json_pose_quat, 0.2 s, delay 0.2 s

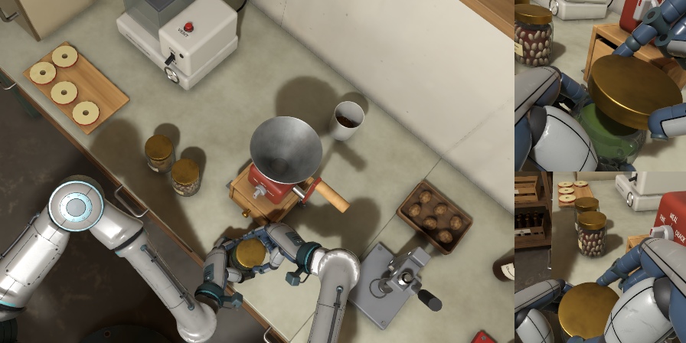R 565 18 135, -55 23 -81, 38 92 0, 33, tips 19 10 123, 18 83 123, 7 32 70, -8 29 64, -17 31 56. L 557 29 55, 73 -24 -64, -30 -95 1, 63, tips 21 -9 123, 21 -88 123, 4 -86 123, -12 -83 120, -27 -84 106. Camera 361 -75 1195, 29 20 -93, 75 -65 10
{"right": {"position": [0.565, 0.018, 0.135], "rotation": [0.306, -0.186, -0.932, -0.061], "gripper": 0.033, "thumb": [0.019, 0.010, 0.123], "index": [0.018, 0.083, 0.123], "middle": [0.007, 0.032, 0.070], "ring": [-0.008, 0.029, 0.064], "little": [-0.017, 0.031, 0.056]}, "left": {"position": [0.557, 0.029, 0.055], "rotation": [0.068, 0.895, -0.138, 0.419], "gripper": 0.063, "thumb": [0.021, -0.009, 0.123], "index": [0.021, -0.088, 0.123], "middle": [0.004, -0.086, 0.123], "ring": [-0.012, -0.083, 0.120], "little": [-0.027, -0.084, 0.106]}}

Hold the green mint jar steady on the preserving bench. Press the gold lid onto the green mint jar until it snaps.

{"right": {"position": [0.562, 0.029, 0.132], "rotation": [0.306, -0.163, -0.936, -0.053], "gripper": 0.018, "thumb": [0.021, 0.053, 0.109], "index": [0.020, 0.037, 0.112], "ring": [-0.008, 0.029, 0.063], "little": [-0.016, 0.031, 0.057]}, "left": {"position": [0.558, 0.030, 0.052], "rotation": [0.068, 0.897, -0.139, 0.415], "gripper": 0.048, "thumb": [0.017, -0.053, 0.108], "index": [0.020, -0.067, 0.123], "middle": [0.004, -0.070, 0.120], "ring": [-0.012, -0.078, 0.120]}}
